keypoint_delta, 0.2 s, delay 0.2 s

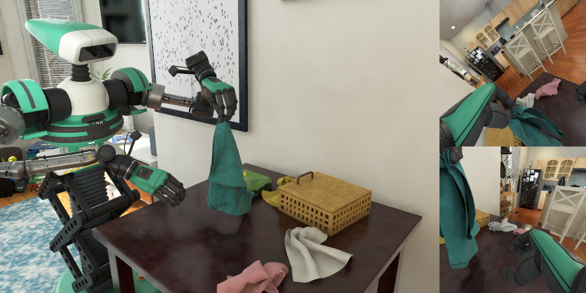R -143 448 910, 47 81 34, 78 -21 -59, 35, tips 15 22 124, 21 72 125, 4 72 125, -13 73 122, -27 75 109. L -5 252 1024, 15 96 -22, -54 26 80, 0, tips 5 -53 118, 18 -54 124, 3 -63 128, -13 -52 122, -28 -54 109. Camera 1352, -1 32 95, 100 3 0

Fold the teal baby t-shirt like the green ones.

R504507516537475513519480505t500500500i500499500m500500500r500501500l500501500 L496505498502501503505501505t514479487i501517492m501517492r500500500
